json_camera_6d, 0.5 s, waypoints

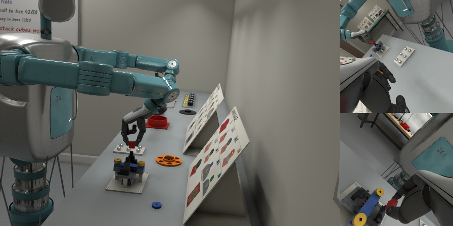R -131 102 1177, -8 97 25, -99 -11 9, 5, tips 15 33 124, 16 62 125, 7 45 63. L -43 -22 1665, -7 97 24, 29 -21 93, 20, tips 17 -22 106, 17 -72 107, 6 -43 74. Base. Camera 533, 7 -97 -24
{"right": {"position": [-0.131, 0.102, 1.177], "rotation": [-0.116, 0.239, -0.964, -0.990, -0.106, 0.093], "gripper": 0.005, "thumb": [0.015, 0.033, 0.124], "index": [0.016, 0.062, 0.125], "middle": [0.007, 0.045, 0.063]}, "left": {"position": [-0.043, -0.022, 1.665], "rotation": [-0.955, -0.138, 0.261, 0.287, -0.214, 0.934], "gripper": 0.020, "thumb": [0.017, -0.022, 0.106], "index": [0.017, -0.072, 0.107], "middle": [0.006, -0.043, 0.074]}, "base": [0.000, 0.000, 0.000]}

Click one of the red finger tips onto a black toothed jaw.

{"right": {"position": [-0.130, 0.108, 1.177], "rotation": [-0.115, 0.237, -0.965, -0.991, -0.097, 0.094], "gripper": 0.000, "thumb": [0.017, 0.055, 0.115], "index": [0.019, 0.038, 0.116], "middle": [0.007, 0.044, 0.064]}, "left": {"position": [-0.043, -0.022, 1.664], "rotation": [-0.955, -0.137, 0.262, 0.286, -0.214, 0.934], "gripper": 0.020, "thumb": [0.017, -0.022, 0.106], "index": [0.016, -0.072, 0.107], "middle": [0.006, -0.043, 0.074]}, "base": [0.000, 0.000, 0.000]}
